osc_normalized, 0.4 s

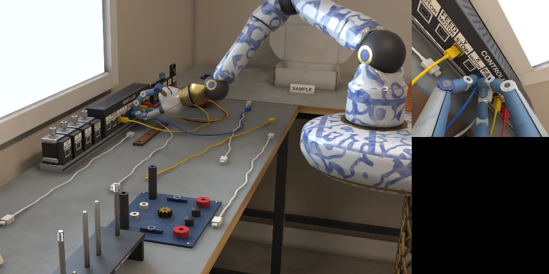R 728 -102 55, 94 5 -34, 17 -92 36, 4, tips 0 -14 146, 3 0 141, -7 11 145. Base. Camera 70 1492 527, 26 -92 -31, -96 -27 2

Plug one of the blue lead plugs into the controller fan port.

[-0.062, 0.000, 0.008, -0.002, 0.330, 0.004, 0.99, 0.000, 0.000, 0.000, 0.000, 0.000, 0.000, 0.000, 0.000, 0.000, 0.004, 0.000, 0.000]
